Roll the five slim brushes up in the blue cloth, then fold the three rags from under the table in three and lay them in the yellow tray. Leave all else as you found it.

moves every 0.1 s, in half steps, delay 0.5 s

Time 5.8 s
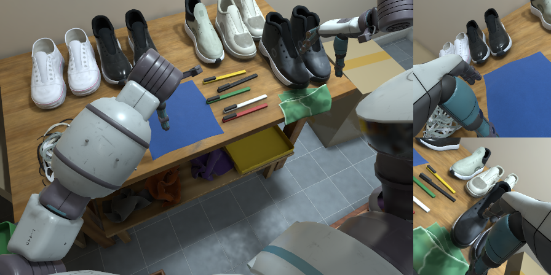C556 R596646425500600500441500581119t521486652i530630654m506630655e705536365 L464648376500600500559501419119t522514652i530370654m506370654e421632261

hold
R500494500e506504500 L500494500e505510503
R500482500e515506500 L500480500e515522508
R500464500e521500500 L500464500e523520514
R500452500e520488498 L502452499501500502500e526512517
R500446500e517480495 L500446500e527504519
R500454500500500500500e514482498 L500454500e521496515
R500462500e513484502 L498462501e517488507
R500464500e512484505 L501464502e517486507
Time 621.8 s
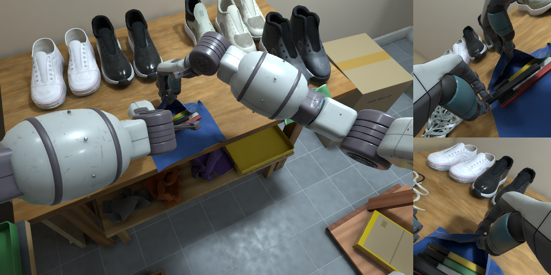C556 R473663401483598486437500578000t521551652i530568655m506565653e600632337 L460663366485598512545517413006t522455653i530428654m506430655e406563265

L509502522
L505500517e507496517
hold
hold
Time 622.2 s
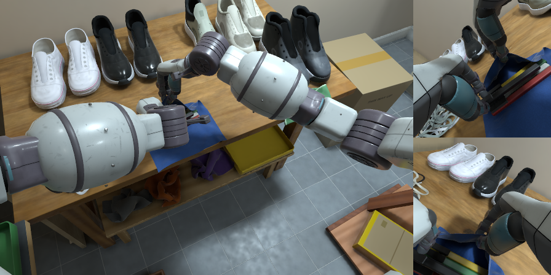C556 R473663401483598486437500578000t521551652i530568655m506565653e600632337 L464665371484598511548517414006t522455653i530428654m506430655e410566272

hold
hold
hold
hold
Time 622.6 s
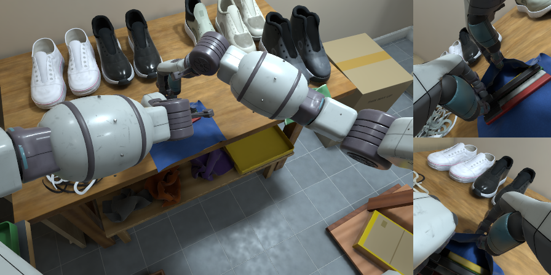C556 R473663401483598486437500578000t521551652i530568655m506565653e600632337 L466666375484598511548517414006t522455653i530428654m506430655e412566275

L502502499
L501502498500502500500
L501504498
L499502498500502500500
L500504500
hold
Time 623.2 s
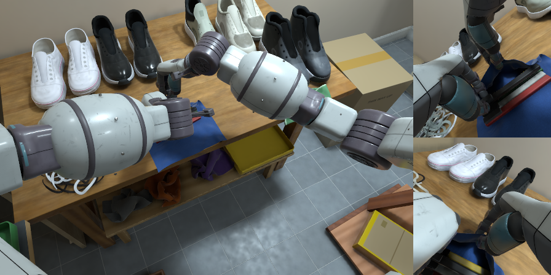C556 R473663401483598486437500578000t521551652i530568655m506565653e600632337 L466666376484598511548517414006t522455653i530428654m506430655e412566275

hold
hold
hold
Lt500494498i500503499m500503498
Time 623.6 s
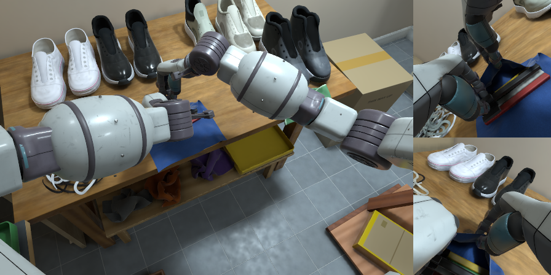C556 R473663401483598486437500578000t521551652i530568655m506565653e600632337 L466667375484598511546517413006t522455653i530428654m506430655e412566275

Lt499500500i500501500m500501500
Lt500501500i500499500m500499500
Li500499500m500499500
Lt500500499i500499500m500499500
Lt500501500i500498500m500498500
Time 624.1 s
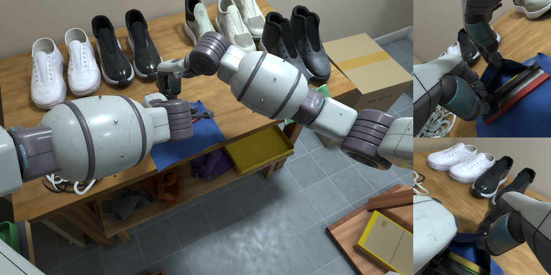C556 R473663401483598486437500578000t521551652i530568655m506565653e600632337 L466667375484598511546517413006t522456653i530428654m506430655e412566275

Lt500505500i500495500m500494500
Lt500506500i500494499m500493499
Lt500504500i500496500
Li500499500m500498500
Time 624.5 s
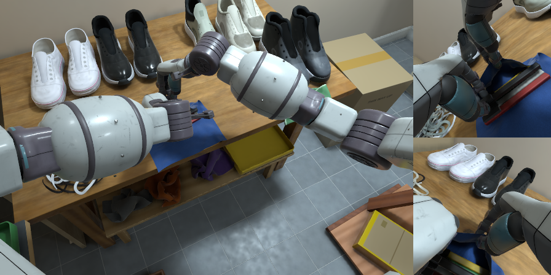C556 R473663401483598486437500578000t521551652i530568655m506565653e600632337 L466667375484598511546517413009t522457653i530426655m506429655e412566275

Li500501500
hold
Li500501500
hold
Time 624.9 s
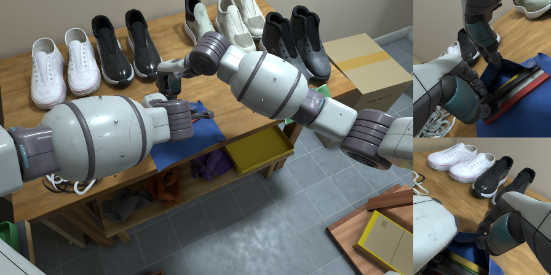C556 R473663401483598486437500578000t521551652i530568655m506565653e600632337 L466667375484598511546517413021t522462653i530421654m506422654e412566275

hold
L500494500
L500490500
L500486500501502498500
L498484499
L494482500501506496500
L491482498502512493500
L489482499504516493500e480476468
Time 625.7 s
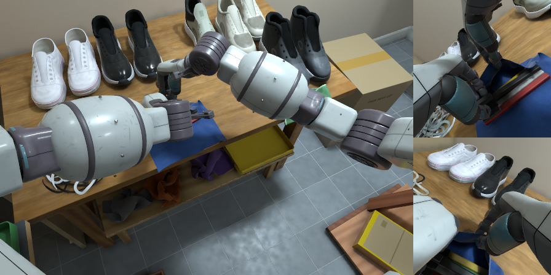C556 R473663401483598486437500578000t521551652i530568655m506565653e600632337 L466666375484598511546517413021t522463653i530422654m506421655e411566275

L487484500504516493500
L490486501502512493500
L493492498501508496500
L496496501501504498500
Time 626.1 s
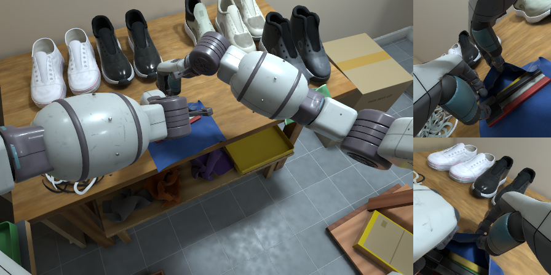C556 R473663401483598486437500578000t521551652i530568655m506565653e600632337 L466663375486598512545517412021t522463653i530422654m506421655e410564272

L500498500
L500500500
hold
hold
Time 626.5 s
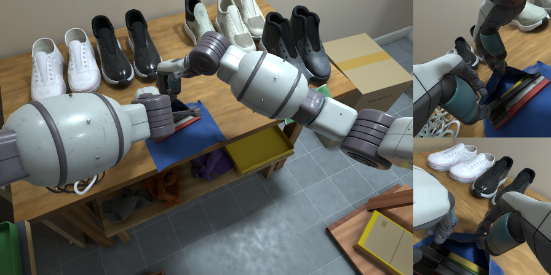C556 R473663401483598486437500578000t521551652i530568655m506565653e600632337 L464660375493599515536517408021t522463653i530422654m506421655e406560266

hold
hold
hold
L498500507501498498500t499501500i500499500m500499500
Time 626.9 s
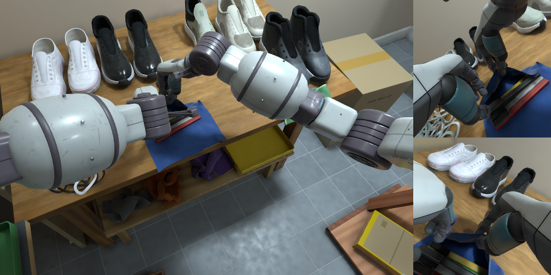C556 R473663401483598486437500578000t521551652i530568655m506565653e600632337 L463659375494599516535517408021t522463653i530422654m506421655e405560265

L496500514503498495500t499504500i500496500m500496500
L494500521502498493500
L493500525503498491500t500502500
L493502527505496490500e502504506
L493504527505496490500
L494504529505498490500
L492506528505498490500
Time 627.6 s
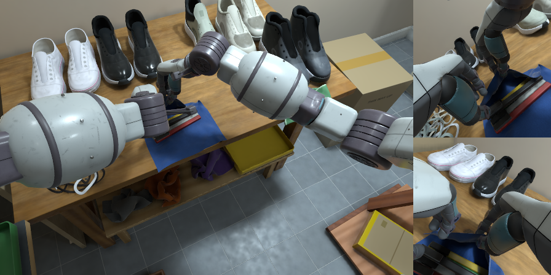C556 R473663401483598486437500578000t521551652i530568655m506565653e600632337 L463659378497598517536517408027t521466653i530419654m506418655e406560265

L494514521503498491500
L496522514504500493500
L497526509
L499528504e508514506
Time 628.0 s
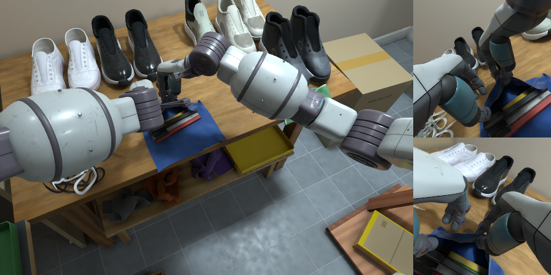C556 R473663401483598486437500578000t521551652i530568655m506565653e600632337 L462660384504598520539517410028t521466653i530418654m506418655e406562266

L501520502
L502514501
L501512498
hold
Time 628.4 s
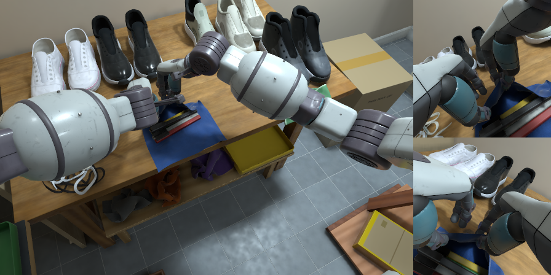C556 R473663401483598486437500578000t521551652i530568655m506565653e600632337 L461663388509597522541517410028t521466653i530418654m506417655e407564266

Lt500501500
hold
hold
hold
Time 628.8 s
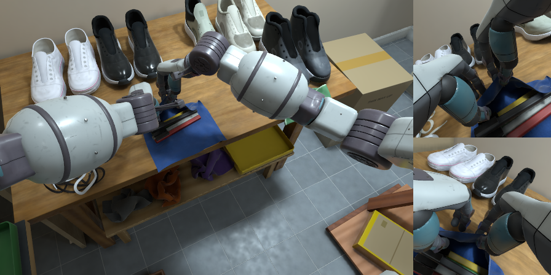C556 R473664401483598486437500578000t521551652i530568655m506565653e600632337 L461667388509597523541517410027t521466653i530418654m506417655e408567267

hold
hold
hold
hold
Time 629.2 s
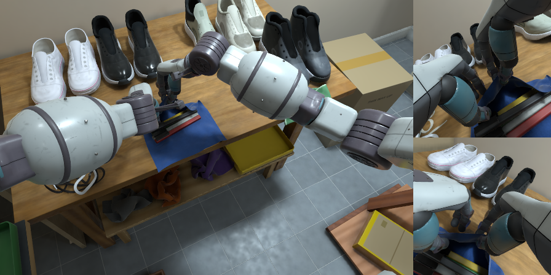C556 R473663401483598486437500578000t521551652i530568655m506565653e600631337 L461667388509597523541517410028t521466653i530418654m506417655e408567267

Lt500497500i500502500m500504499
Lt500496500i500504500m500506499
Lt500496500i500504500m500505500
Lt500496500i500504500m500504500
Lt500497500i500504500m500504500
Lt500497500i500504500m500505500
Lt500496500i500505500m500505500
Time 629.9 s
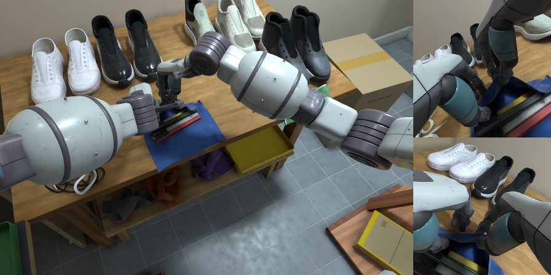C556 R473663401483598486437500578000t521551652i530568655m506565653e600631337 L461667388509597523541517410025t521465653i530419654m506419654e408567267

Li500505500m500505500
Lt500496500i500505500m500505500
Lt500496500i500505500m500505500
Lt500496500i500505500m500505500
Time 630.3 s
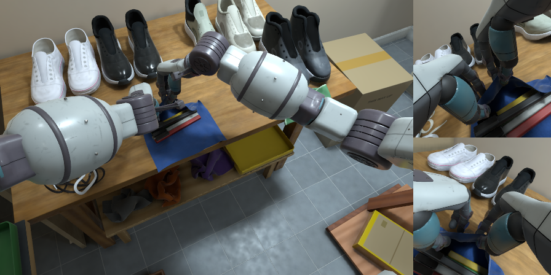C556 R473663401483598486437500578000t521551652i530568655m506565653e600631337 L461667388509597523541517410015t521460653i530424654m506425654e408567267

Lt500496500i500505500m500505500
Lt500496500i500505500m500505500
Lt500496500i500506499m500504500
L500502500t500495500
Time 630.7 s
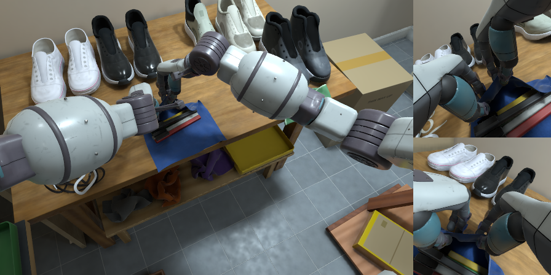C556 R473663401483598486437500578000t521551652i530568655m506565653e600631337 L461667388509597523541517410006t522457653i530429655m506431654e408567267

L500504500t500494500
Lt500494498i499506498m500502499
L500502500t501488496i499510497m500504498
Lt502483494i499514495m500506497
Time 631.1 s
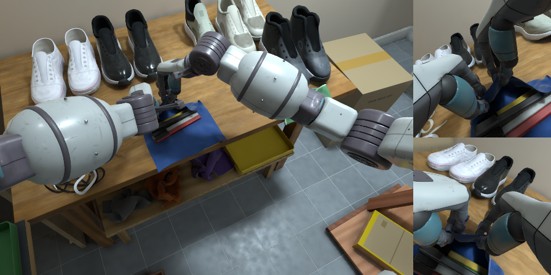C556 R473663401483598486437500578000t521551652i530568655m506565653e600631337 L461667388509597523541517410000t522453653i530434655m506437655e408567267

L500502500
hold
hold
hold
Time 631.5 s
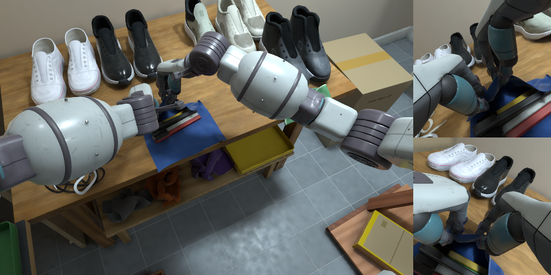C556 R473663401483598486437500578000t521551652i530568655m506565653e600631337 L461668388509597523541517410000t521452654i530436655m506439655e408567267

hold
R505496494501498502500 L501492496
R509490487501496502500 L502486491502502501500
R512486484501496502500 L503480491505502503500
R512486484502496501500 L505482488505502503500
R514490483503492503500 L505484488505502503500
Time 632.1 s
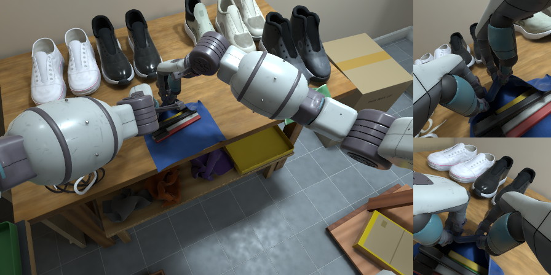C556 R473663401483598486437500578000t521551652i530568655m506565653e600631337 L461668388509597523541517410000t521452654i531437655m505441654e408568267

R513494481501490504500 L506486486505502503500
R515496481499490504500 L508486485506502505500
R513494481502492506500 L508486485506502505500e495498489
R513496481502492506500 L510492484506502507500e495500491
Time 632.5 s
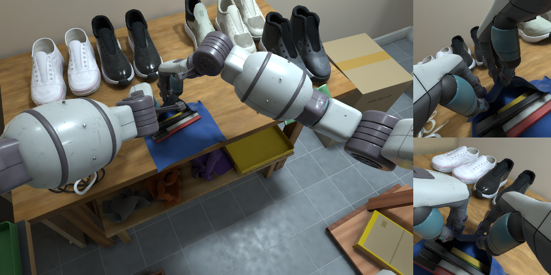C556 R475661398482597487435498576000t521551652i530568655m506565653e604632336 L462664386508596525539520410000t521452654i531437655m505441654e407567264

R514500483499492504500 L512496484508504506500
R514502485499492504500e529500500 L514500483508504506500
R512502484502492506500 L512500484507504504500
R512504484502494506500 L514502483507504504500
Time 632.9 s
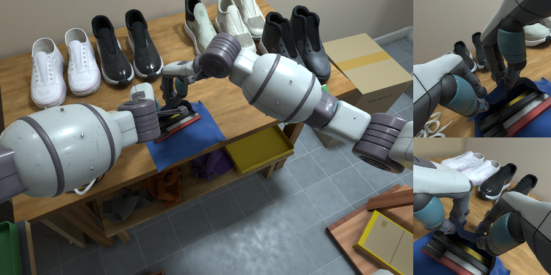C556 R478660395480597487431496572000t521551652i530568655m506565653e608633335 L463662384505596529537525411000t521452654i531437655m505441654e406567262

R512504484501496504500 L511502482507502502500
R512504484503496503500 L511504482507502502500
R510504484503496503500 L510504484507502502500
R508504491501496502500
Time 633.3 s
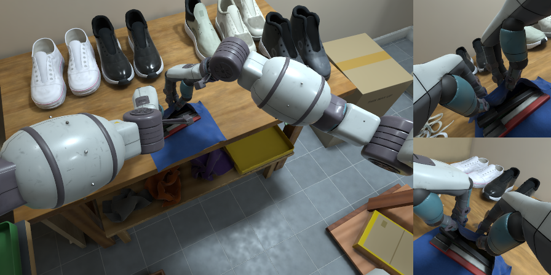C556 R480660391477596486427492568000t521551652i530568655m506565653e614634334 L465661380502594534534531411000t521452654i531437655m505441654e405568259

L503502497
hold
hold
hold
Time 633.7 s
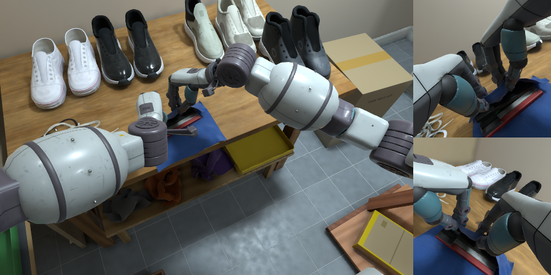C556 R483660388475596488425488565000t521551652i530568655m506565653e619635332 L467661377501592538532536412000t521452654i531437655m505441654e405571255

R501502496502500501500 L501500498
R504506493503498503500 L503502497502500501500
R508508491503498503500 L503502497
R508508491503498503500 L503502497502500501500
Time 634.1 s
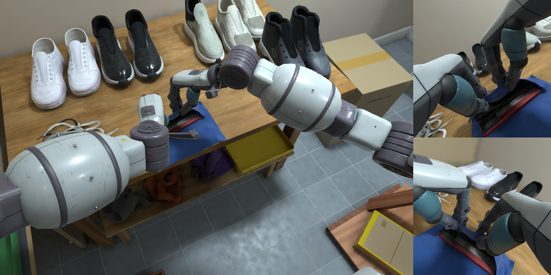C556 R483661387474596487424488564000t521551652i530568655m506565653e620635332 L468661376501592539531537413000t521452654i531437655m505441654e405573254

R506506492 L503502497
R506508492501500504500 L503506495502500501500e500500500
R507508494 L503504495
R506508492501500502500 L503504497502500501500
